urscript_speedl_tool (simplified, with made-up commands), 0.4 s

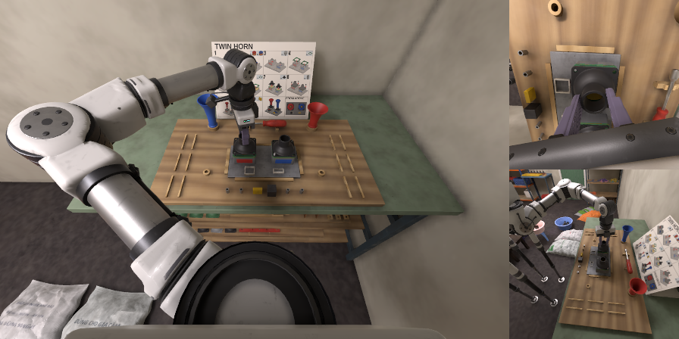R -36 438 476, 0 100 0, -26 0 97, 37. Base. Head 0 52. Camera 1424, 0 79 61, 100 0 0

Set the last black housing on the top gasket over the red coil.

speedl(in_tool([0.000, 0.000, 0.023, 0.00, 0.00, 0.00]), a=5)
rq_move(181)
set_base([0.000, 0.000, 0.000])
set_head([0.00, 0.00])
